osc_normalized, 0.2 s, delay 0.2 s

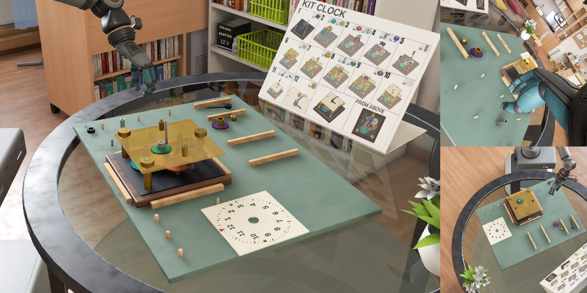R 481 141 118, 2 0 -100, 64 -77 1, 28, tips 13 19 105, 20 59 105, 5 60 105. Base. Camera 575 -1084 649, 7 87 -49, 100 -6 3

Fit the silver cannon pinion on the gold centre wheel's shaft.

[-0.038, -0.020, -0.061, 0.005, 0.000, -0.006, 0.31, 0.000, 0.000, 0.000, 0.000, 0.000, 0.000, 0.000, 0.000, 0.000, 0.000, 0.000, 0.000]
